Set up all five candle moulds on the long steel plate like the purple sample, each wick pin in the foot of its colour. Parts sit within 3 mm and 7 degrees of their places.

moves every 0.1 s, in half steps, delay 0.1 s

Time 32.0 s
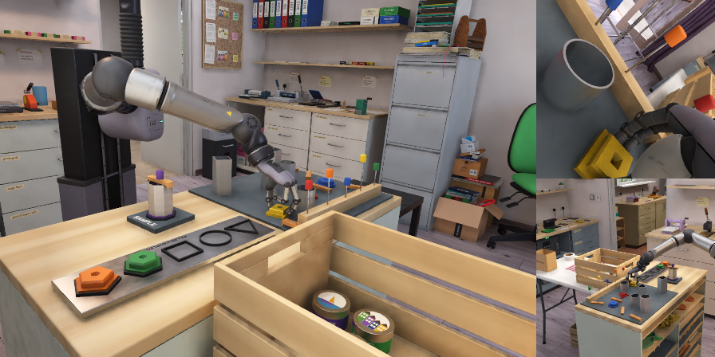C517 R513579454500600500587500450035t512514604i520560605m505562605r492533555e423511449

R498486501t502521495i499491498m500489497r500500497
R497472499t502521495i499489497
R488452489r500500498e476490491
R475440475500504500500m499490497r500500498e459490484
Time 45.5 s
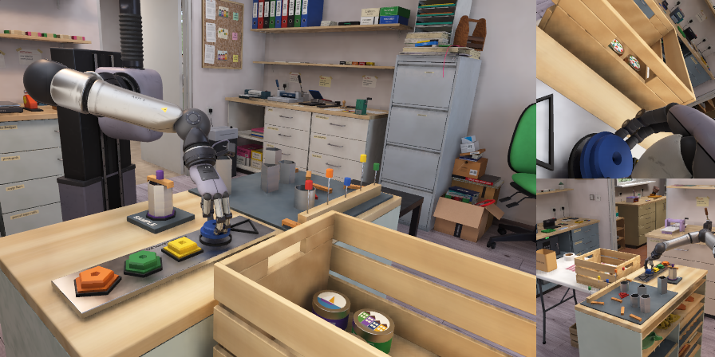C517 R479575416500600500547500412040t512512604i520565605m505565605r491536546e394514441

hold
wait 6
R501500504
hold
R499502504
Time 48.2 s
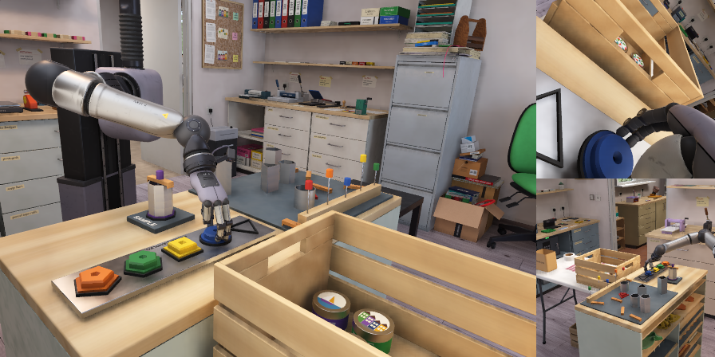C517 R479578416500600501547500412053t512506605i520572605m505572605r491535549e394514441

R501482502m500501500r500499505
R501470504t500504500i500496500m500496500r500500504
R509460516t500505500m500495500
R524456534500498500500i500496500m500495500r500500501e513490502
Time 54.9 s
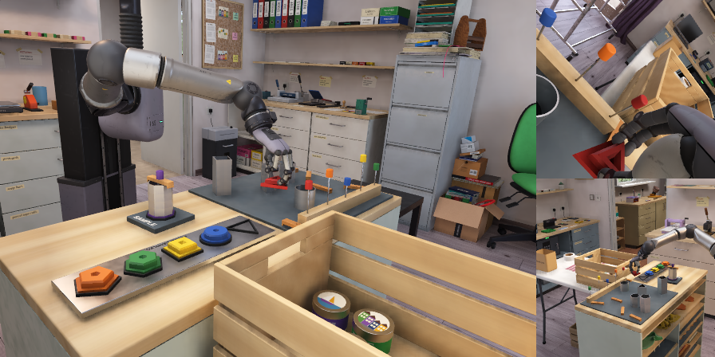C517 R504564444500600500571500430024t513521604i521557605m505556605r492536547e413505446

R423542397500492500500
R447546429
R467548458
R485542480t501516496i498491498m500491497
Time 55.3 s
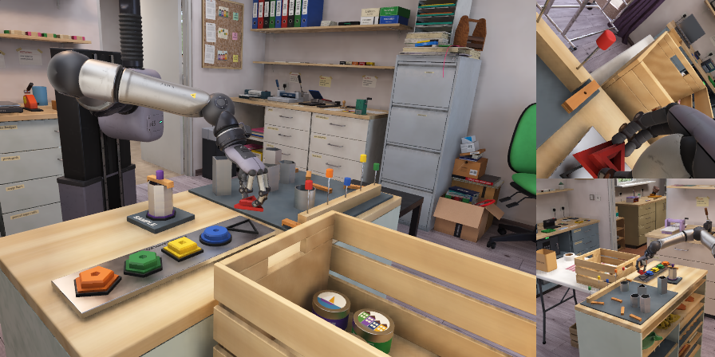C517 R494571430500600500573500432023t513521604i520557605m504556605r492536547e402511442

R494530494t501513497i498493499m501493498
R497520499
R499512503i499492498
R501508502
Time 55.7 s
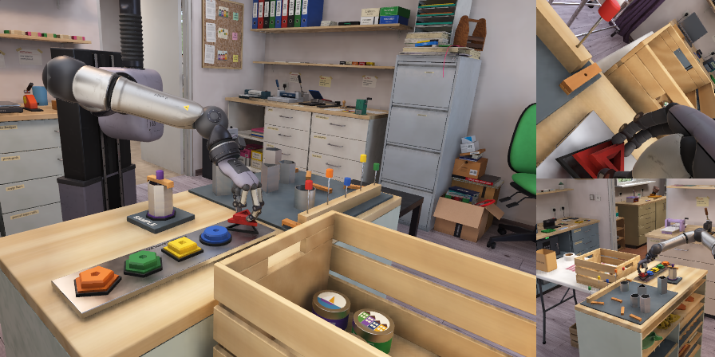C517 R493575429500600500573500432024t513520604i520558606m505556605r492536547e402512442

hold
hold
hold
R499498503
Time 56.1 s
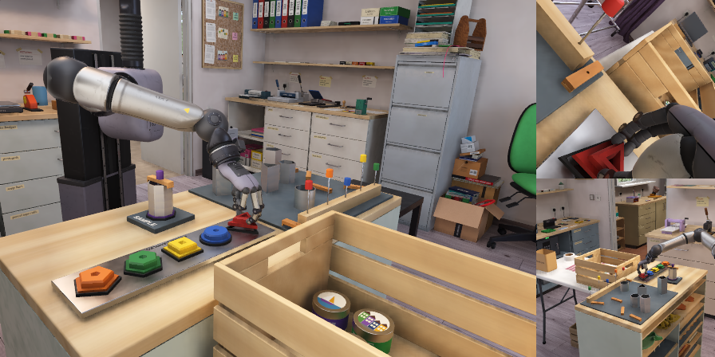C517 R493576429500600500573500432024t513520604i521557605m505556605r492536547e403512442

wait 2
R499500503496502501500
R499500503495504504500
R499502504495504504500
R499502504495504504500
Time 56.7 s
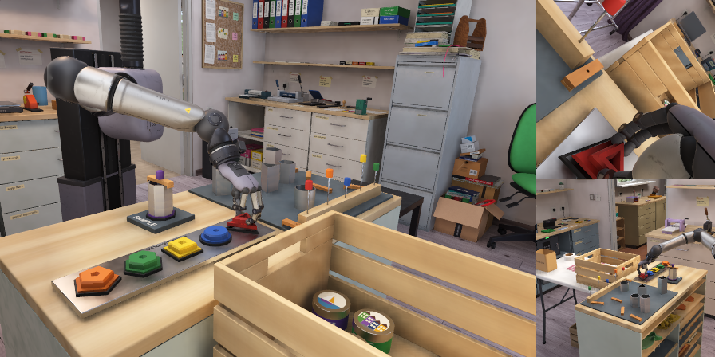C517 R493576429498600498572500431024t513520604i521557605m505556605r492536547e403512442

R499502504
R499504503
R499504503
R499504503
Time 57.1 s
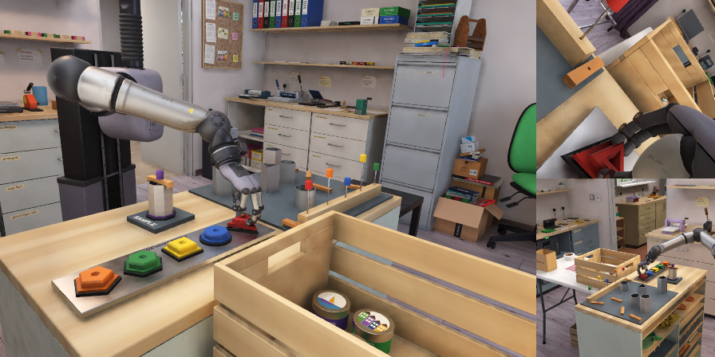C517 R493577429497600497572500430024t513520604i521557605m505556605r492536547e404512442

R499504503
R499506503t501511498i498494499m500494498
R499506503t500504499i499498499m500498499
Rt500499500i500501500m500501500
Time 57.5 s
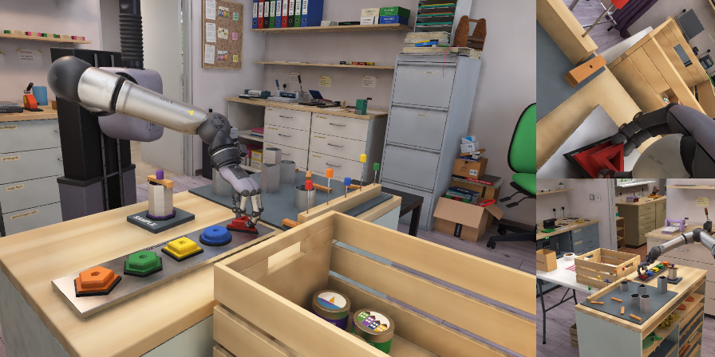C517 R493578430498600497572500430025t513520604i521558605m505556605r492536547e404512442

R499502503t500498500i500502500m500502500
Rt500499500i500501500
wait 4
Rt500494500i500507500m501508500r500499502
R500498500i499509500m501510500r500499504
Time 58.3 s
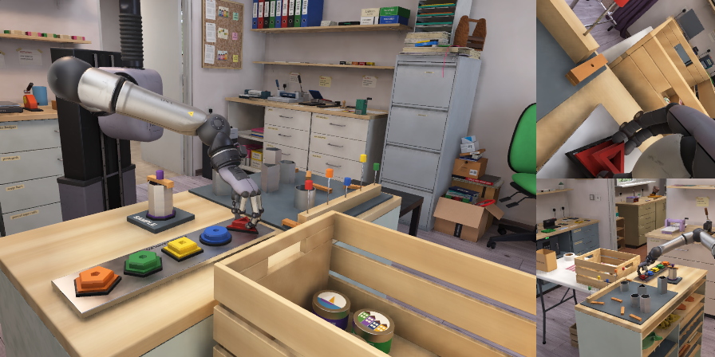C517 R493578430498600497572499430031t513517604i521560605m505560605r492536547e404512442

R500496500t500496500i498509500m501509499r500499504
R500492500m500502500r500499505
R501480502i499500500m499499500r500499504
R502468506500498500500i501497500m499498500r500499504
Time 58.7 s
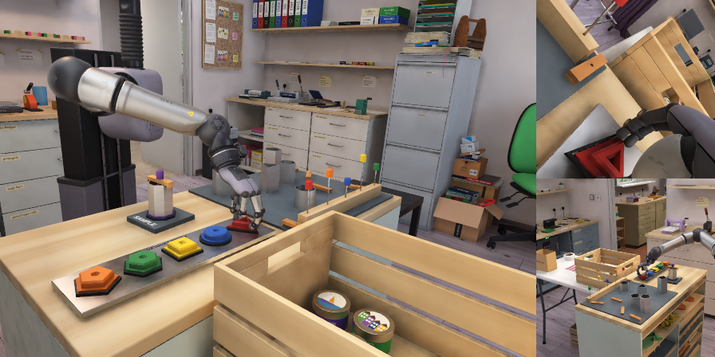C517 R493578429497600497572500430043t512513604i519569605m506568605r492534552e404512442

R504458520500494500500i501497500
R511454539500488500500m500499500
R520456573502478499500e508488504
R531460606503466501500t500496500i500504500m500504500e517484507
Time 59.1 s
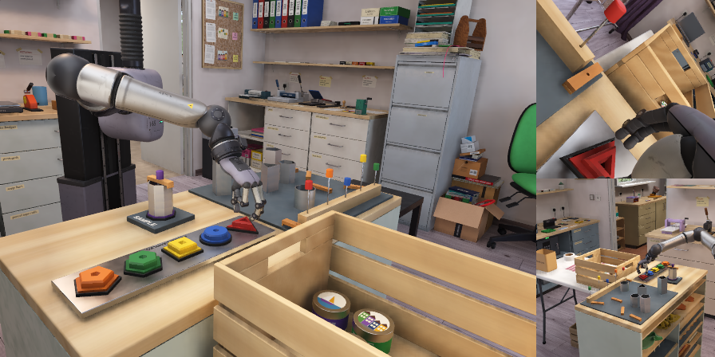C517 R494572433498600497574500433041t512513604i520566605m505566605r492534555e404510443

R540460639503456501500t500491500i500509500m500509500e534480512
R547458661502448499500
R550458675502444499500t500494500
R552456681502442499500m500502500
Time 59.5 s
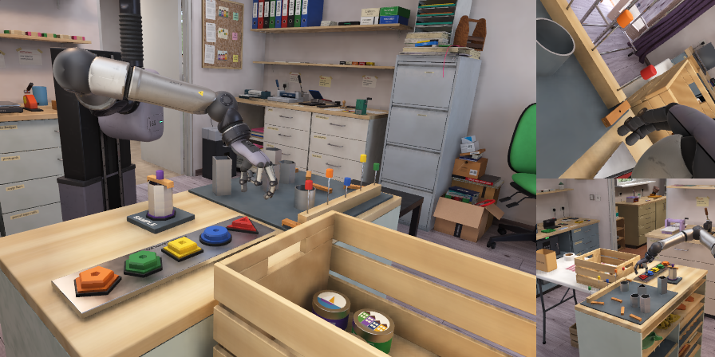C517 R501565457498600497590500456057t512505604i520574605m505574605r492534555e410505445

R552456681504442499500e572466539
R552456681504442499500e576470544
R552458683504440501500e580474551
R552456683504440499500e585478560
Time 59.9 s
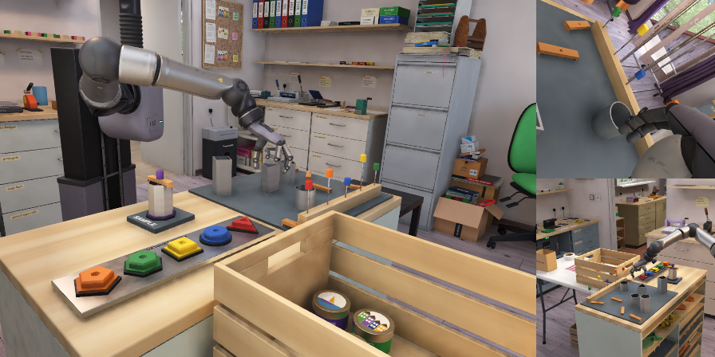C517 R508559482499600498598501482059t512503604i520575605m505575605r492534555e422500452

R551458679502442499500e585482566
R549464671502446499500e582490568
R540488647502454499500
R532516620504462499500
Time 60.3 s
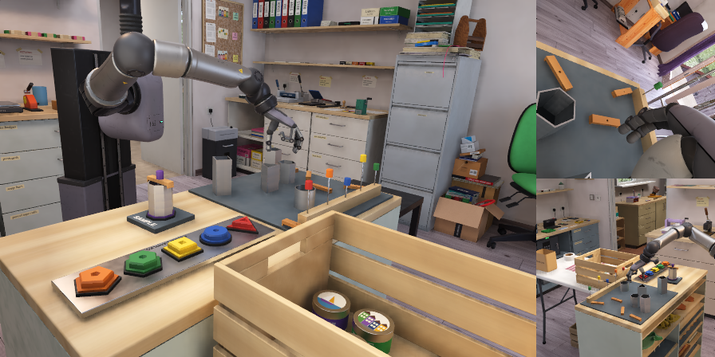C517 R516553509499600499599501513059t512503604i520575605m505575605r492534555e435498463

R520540580502474499500
R511552547
R505546522
R501532508501498497500
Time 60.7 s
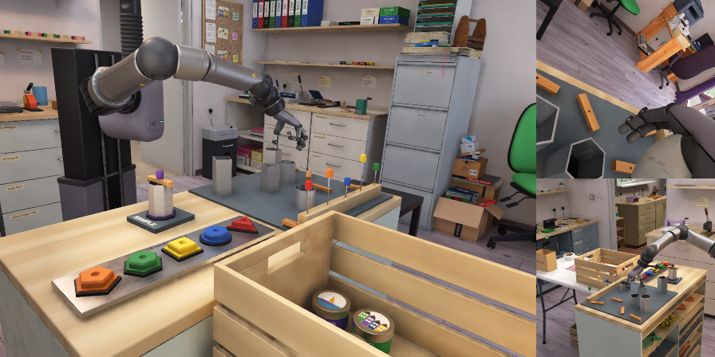C517 R520560522499600500596501527059t512503604i520575605m505575605r492534555e441500468

hold
hold
hold
hold
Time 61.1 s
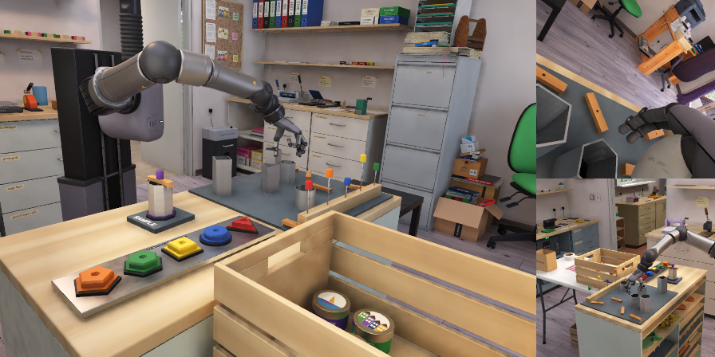C517 R520562522500600500596500527059t512503604i520575605m505575605r492534555e442501468

R499510503
R499520503
R499534503e505520496
R499540503
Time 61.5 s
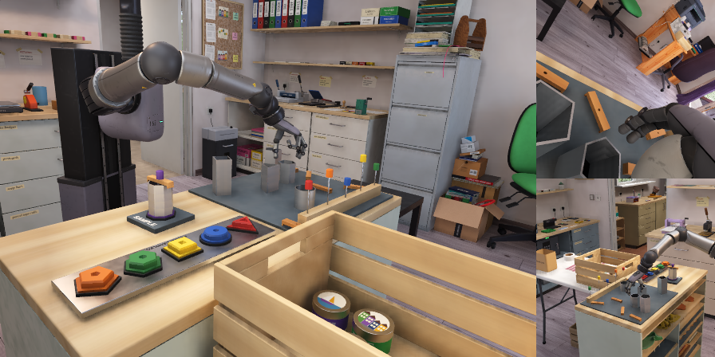C517 R520564522500600500596500527059t512503604i520575605m505575605r492534555e442502468

R498536501
R498526501t500504500i500496500m500496500
R498516501t500505500i500495500m500495500
R499510503t500505500i500495500m500495500
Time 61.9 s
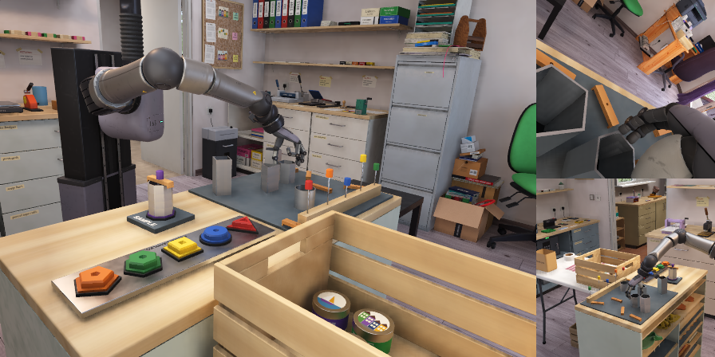C517 R520569522500600500596500527053t512506605i520571605m505572605r492534555e443505467

Rt500505500i500495500m500495500
Rt500504500i500495500m500495500
Rt500504500i500495500m500495500
Rt500503500i500499500m500499500
Rt501511499i499496500m500496499r500500499
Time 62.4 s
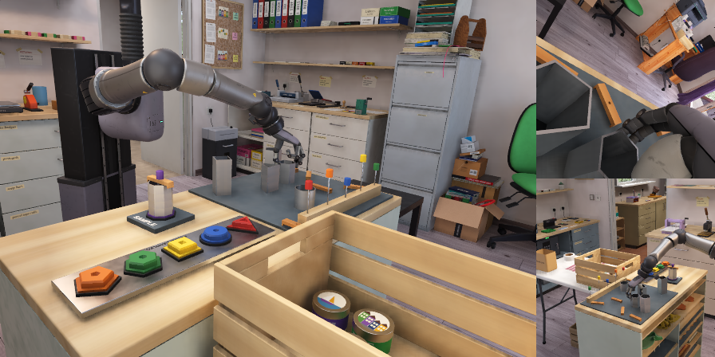C517 R520570522500600500596500527046t512509605i520567605m505567605r492534555e443505467

Rt501519497i499493499m500493498r500500497
R499496503t501521497i499490499m500491498
R499484503t501521496i499488498m500489497
R499466503r500500498
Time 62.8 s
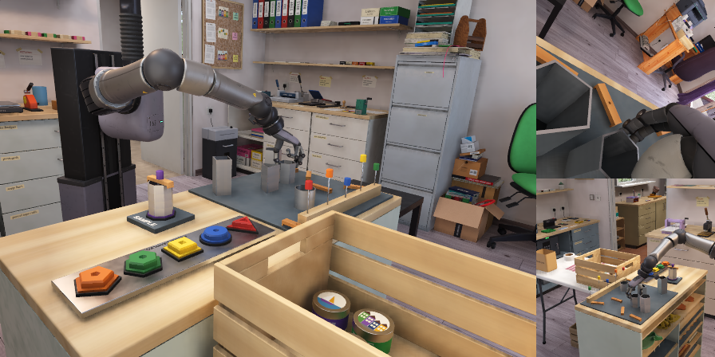C517 R520569522500600500596500527043t512511604i520566605m505567605r492534552e443505467

R498432501r500500498
R497400499t502521496r500500498
R491366484498502501500e467452490
R480350466500508500500r500500498e456450481
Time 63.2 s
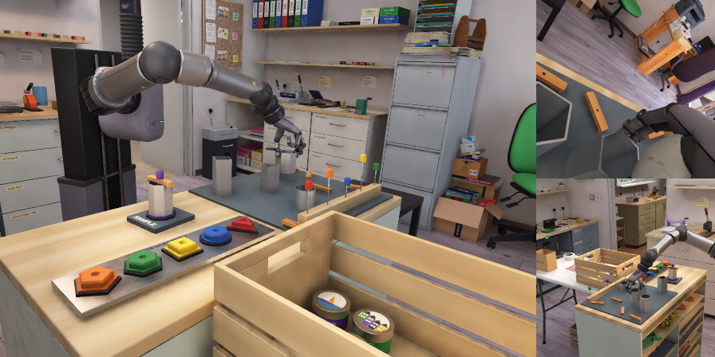C517 R519554521500600500596500526043t513511604i520566605m505566605r492534550e440499467

R461368429500516500500e431458458
R443402392500522500500e412472439
R427448362500528500500r500501499e394494423
R418484344500532500500e384514418
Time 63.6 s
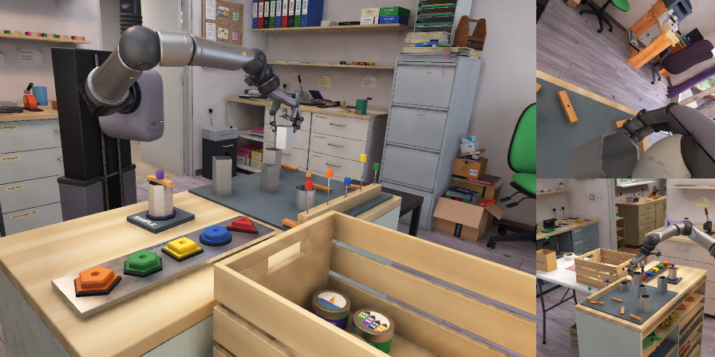C517 R513540507501600500599499517043t513511604i520566605m505566605r492534549e428494459

R414508337501536502500e377530421
R413518335501536502500r500501499e375542430
R413522335499536503500e377552440
R413524335498536501500
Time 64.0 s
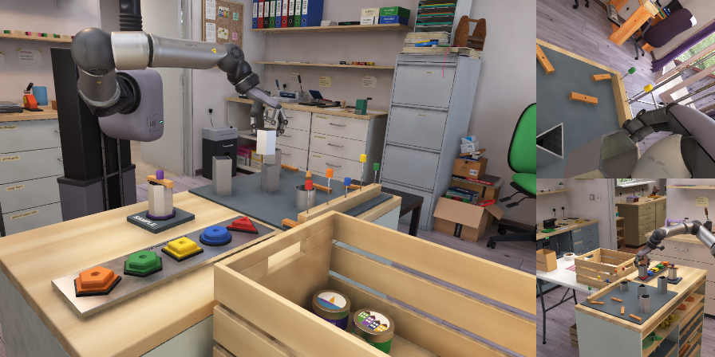C517 R499542480500600501600500498043t513511604i520566605m505566605r492535548e409500447

R413522335498536501500
R413524335500536500500
R413524335501536502500
R413524335499536503500
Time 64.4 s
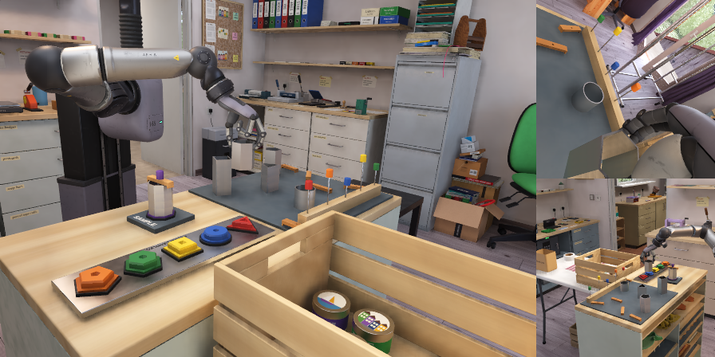C517 R486545454501600501598500478043t513511604i520566605m505566605r492535547e390510441

R413524335498536501500
R413524333498536501500
R413524333498536501500
R413524333501536502500
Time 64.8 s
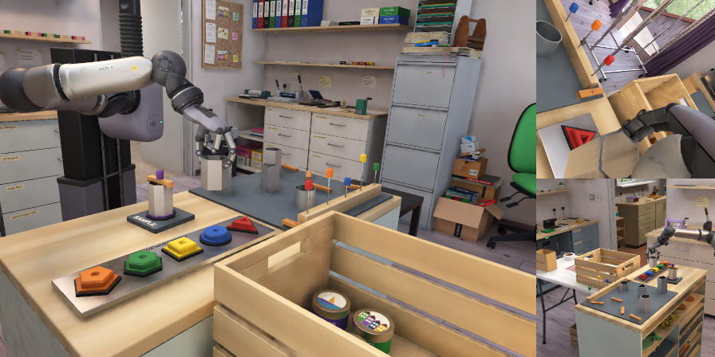C517 R473549427501600500591500460043t513511604i520566605m505566605r492535547e378520441

R415522332499536503500
R416522336498536501500
R422524347498532501500
R430526365498530501500
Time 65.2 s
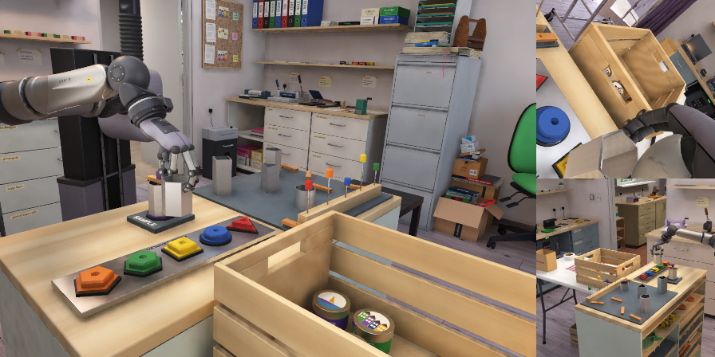C517 R460553401500600500582500443043t513511604i520566605m505566605r492535547e373525442

R446538402498522501500
R466548435498514501500
R480544466498508501500
R493532485
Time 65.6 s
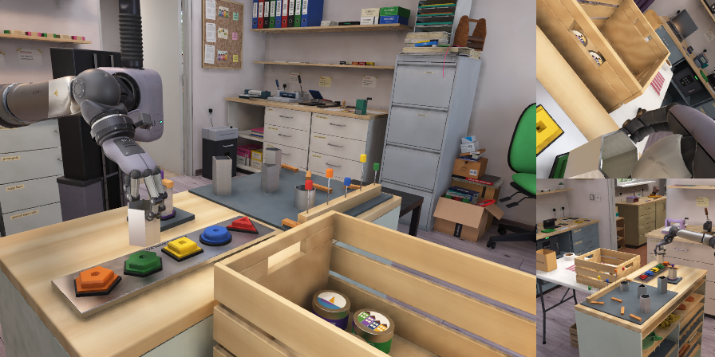C517 R453560387500600500576500435043t513511604i520566605m505566605r492535547e373526442

R499522496
R501516502
R501508502
hold
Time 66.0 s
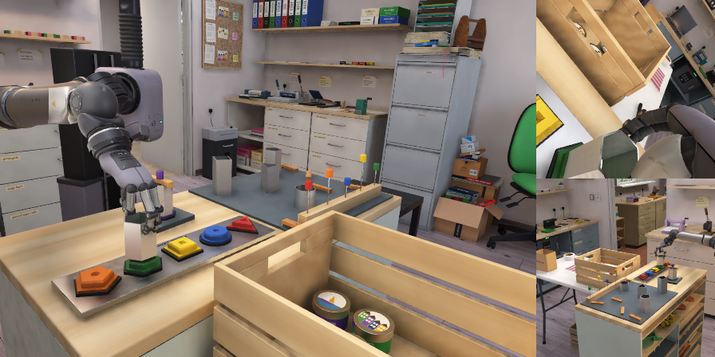C517 R453563387500600500576500435043t513511604i520566605m505566605r492535547e372527442

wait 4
R503498503
hold
hold
hold
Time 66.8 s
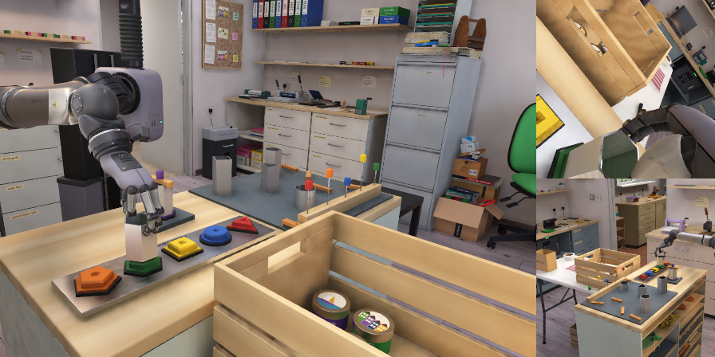C517 R453563387500600500576500435043t513511604i520566605m505566605r492535547e373527442

hold
R501500502502500499500
hold
R501502502
R499502503501502497500
R499502503
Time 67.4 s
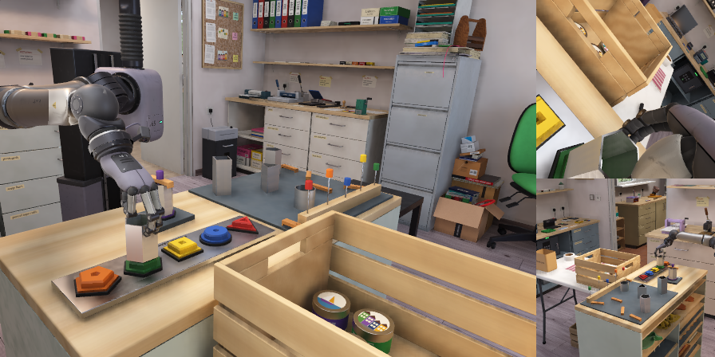C517 R453564387500600501576500435043t513511604i520566605m505566605r492535547e373527442

R499502503
R501504502500500500500
hold
R501506502
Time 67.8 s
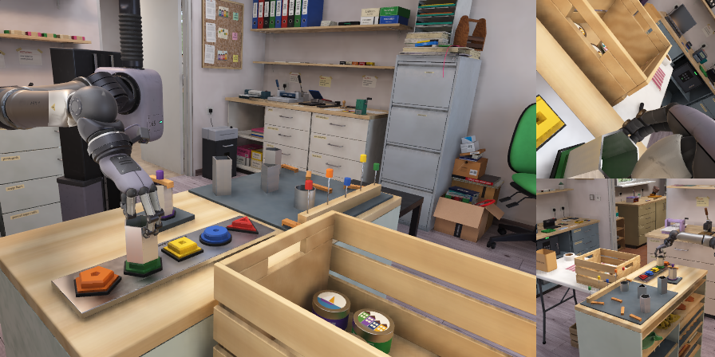C517 R453564387501600501575500434043t513511604i520566605m505566605r492535547e372527442

R501508504
R501510504
R501510502t500516498i500492499m499492499r500501499
R501510502t500505500i500497500m500497500r500501500
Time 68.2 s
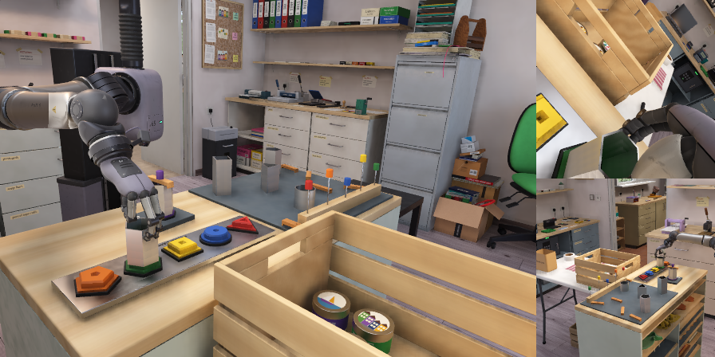C517 R453566387501600501575500434043t513511604i520566605m505566605r492536547e372527442

R501508502t500499500i500501500m500501500r500499500
Rt500499500i500502500m500502500r500499501
hold
R499500503
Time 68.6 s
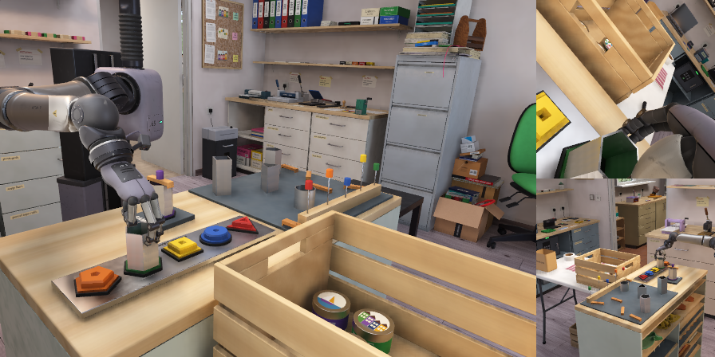C517 R453567387501600501575500434047t512509605i520568605m505569605r492535548e372527442

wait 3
Rt500496500i500505500m500504500
R501496502m500505500r500499503
R501494502r500499505
R501492502
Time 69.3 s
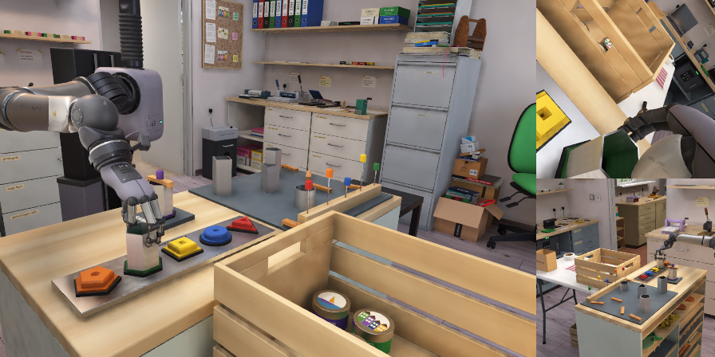C517 R453567387501600501575500434055t512505605i520573605m505573605r492534550e372527442

R501482502r500500504
R501470504t500501500m500499500r500500503
R505446509t501506500i499497500m500497500
R511430520500502500500t501500500i499500500m500499500
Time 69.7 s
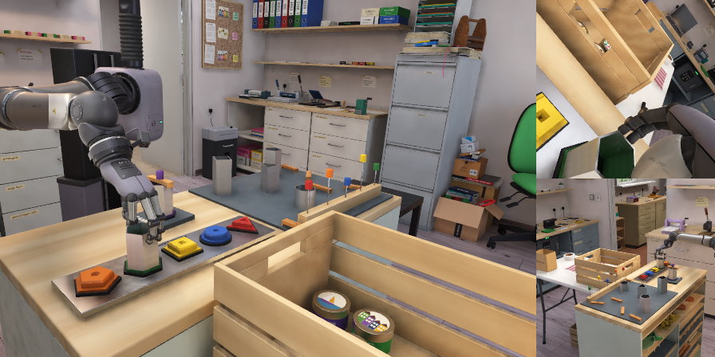C517 R453565387501600501575500434055t512506605i520573605m505573605r492534554e372527442

R528432546500506500500t501500500i500499500r500500501
R544446576500512500500t500498500
R564466609500518500500
R578478634500520500500
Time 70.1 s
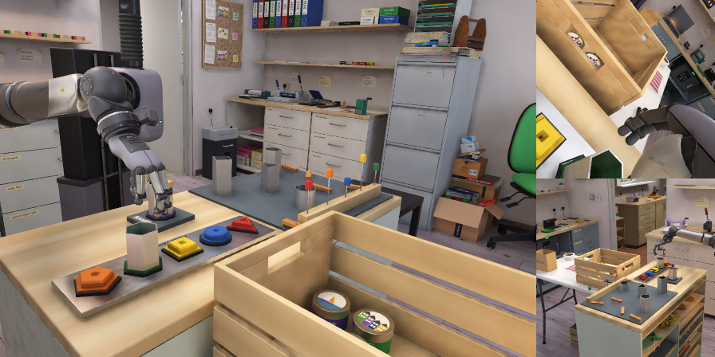C517 R457555394501600501573500431053t513507605i520572605m505572605r492534556e374525442

R584486651500522500500
R583488660500524500500
R575490667500526500500
R563490671500526500500e575444498
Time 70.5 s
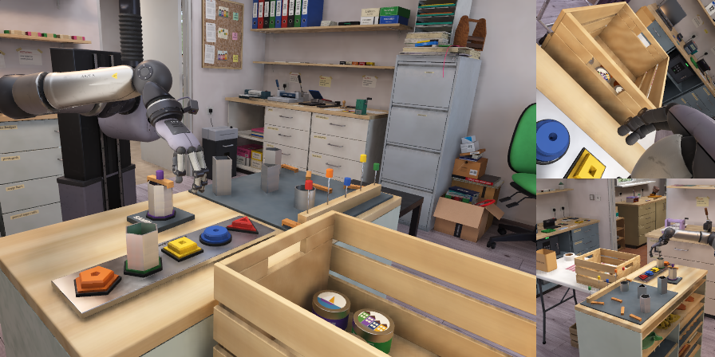C517 R470553417501600501564500423053t513506605i520572605m505572605r492534556e381518441

R548490676501526502500e581442503
R532490679500526500500e585444508
R516490682500524500500
R502490683500524500500
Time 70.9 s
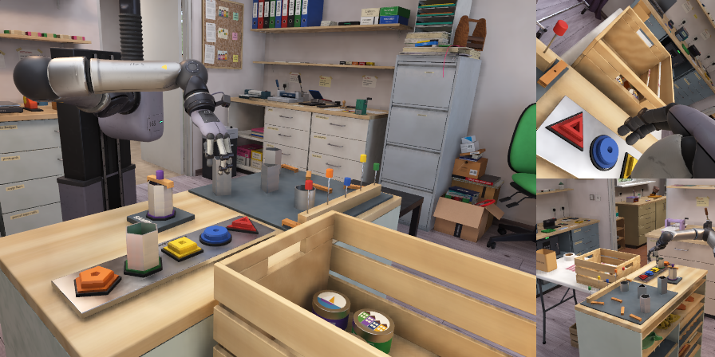C517 R478551445500600500552500415053t513506605i520572605m505572605r492534556e394509442

R491490680500524500500
R483490676501524502500
R481492658500522500500e599442549
R484496634500518500500e587446553
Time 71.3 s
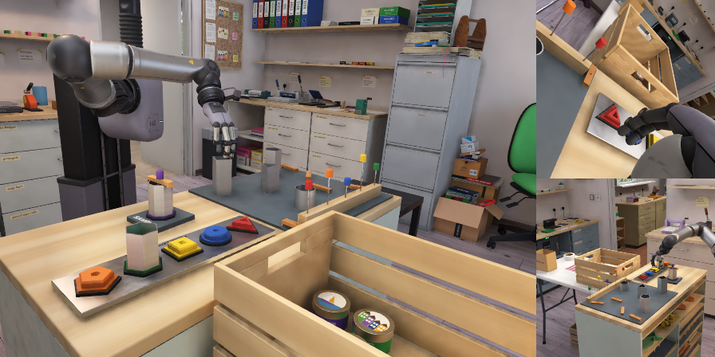C517 R477550473500600500541500409053t513506605i520572605m505572605r492534556e410498448

R488508597500514500500e564456546
R491518562e543468534
R496520533
R499516515
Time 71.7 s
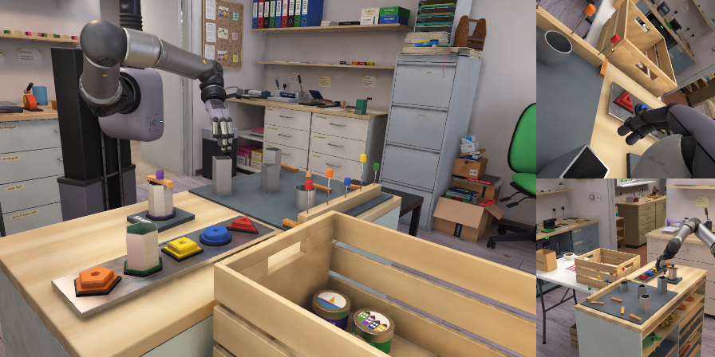C517 R474551488500600499534499406053t513506605i520572605m505572605r492534556e418492454

R500510506
hold
hold
hold
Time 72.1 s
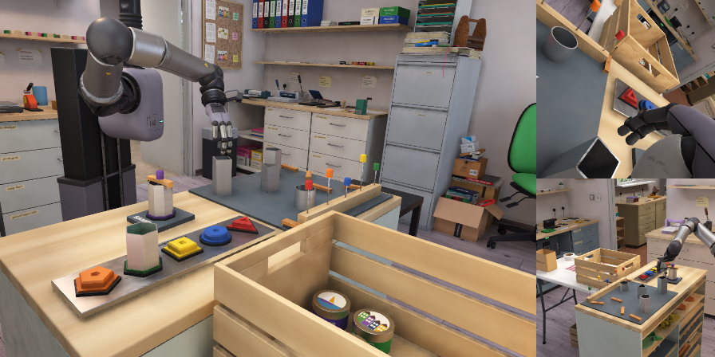C517 R474553489500600500534500406053t513506605i520572605m505572605r492534556e419492454

R499510503
R498522501
R498536501
R501542502
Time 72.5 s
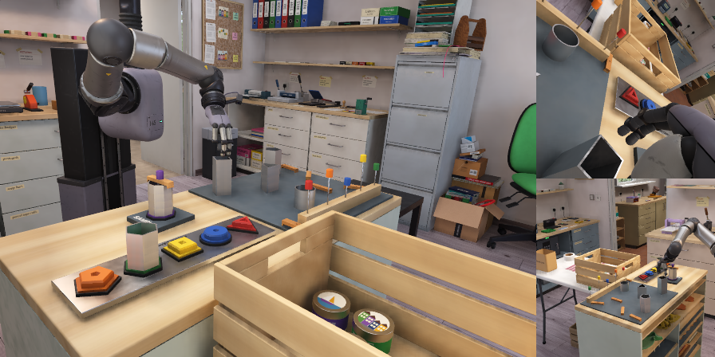C517 R474556488500600500534500406053t513506605i520572605m505572605r492534556e420493454

R501536502
R501526502t500504500i500496500m500496500
R499514503t500505500i500495500m500495500
R499508503i500495500m500495500
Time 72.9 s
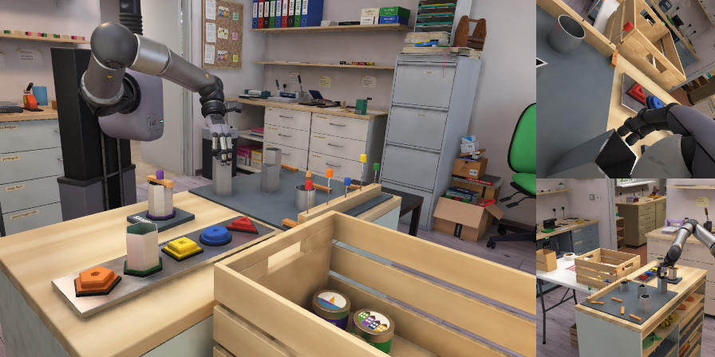C517 R474561488500600500534500406048t513509605i520569605m505569605r492534556e421494454

Rt500504500i500495500m500495500
Rt500504500i500495500m500495500
Rt500504500i500495500m500495500
Rt500499500i500499500m500498500
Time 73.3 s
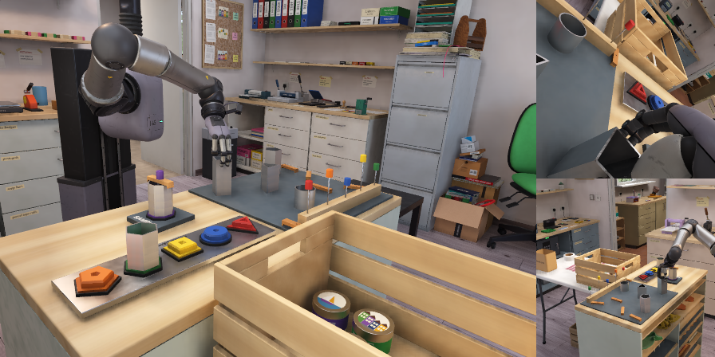C517 R474561488500600500534500406040t513512605i520564606m505564606r492534556e421494454

Rt500507499i499497499m500497499r500500499
Rt501516497i499494499m500494498r500500497
R501498502t501522495i499491498m500492497
R501486502t501520496
R501474497t501520496i499489498m500489497r500500498
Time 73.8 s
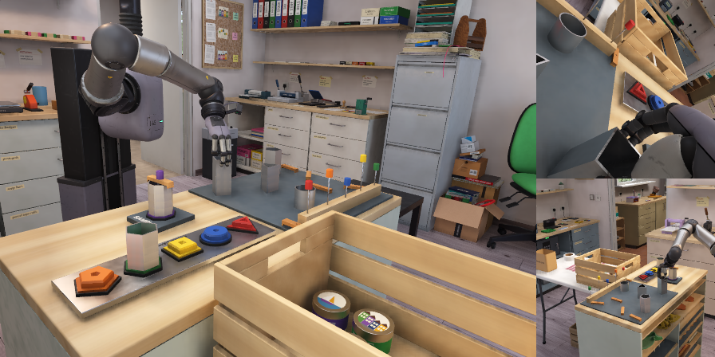C517 R474561488500600500534500406037t513514604i520563605m505564605r492534553e421494454

R507466477500498500500r500500498e473500488
R515466451500492500500r500500498e456510475
R527470411500486500500e437524462
R535474377500480500500r500500498e422534454
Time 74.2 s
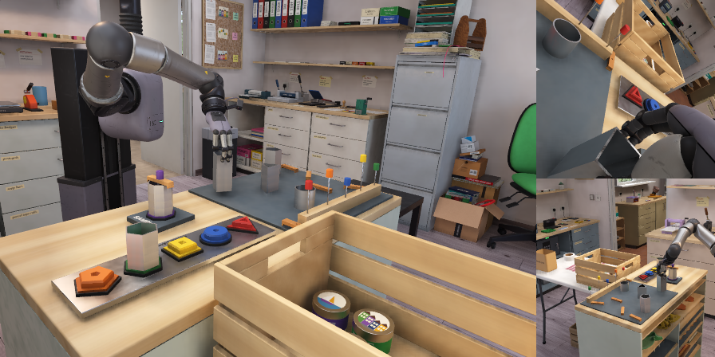C517 R476557484500600500536500407037t513514604i520563605m505563605r492534551e416495451

R540476348500476500500e413544453
R538476329500474500500
R525478321497472499500r500501498
R508476316497472499500
